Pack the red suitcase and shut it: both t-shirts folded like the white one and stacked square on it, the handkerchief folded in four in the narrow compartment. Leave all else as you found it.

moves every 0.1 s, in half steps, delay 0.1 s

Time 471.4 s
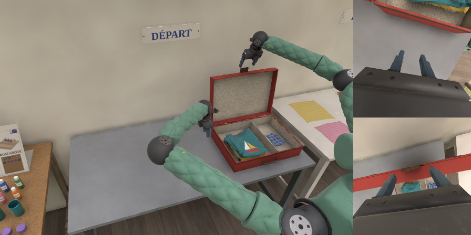C538 R620676617490594533595499531084e727650525 L553752533517598506531500405041e491672417

R498534510500500500496
R498528508
R497518503
R500508500
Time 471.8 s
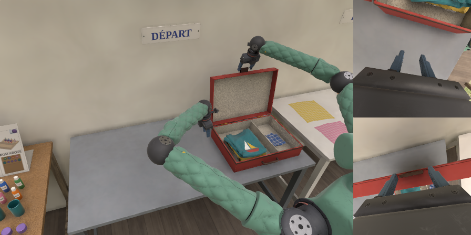C538 R619684619490594533595499531080e726654527 L553753533517598506531500405041e491672417

hold
hold
R500496498500500502496
hold
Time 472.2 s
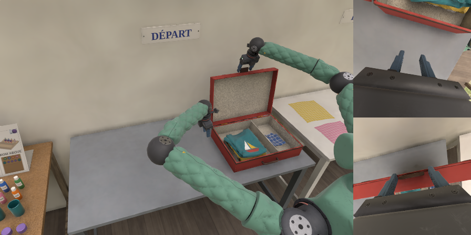C538 R619685619490594533595499531080e726655527 L553752533517598506531500405041e491671417

hold
R503498497500500500496
hold
R501496496500500500496
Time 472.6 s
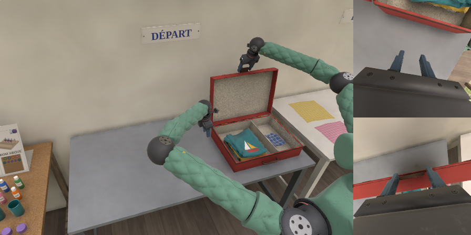C538 R619686620489594532595500531072e726655527 L553753533517598506531500405041e491672417

hold
R500496498500500500496
hold
R502498499502500500496
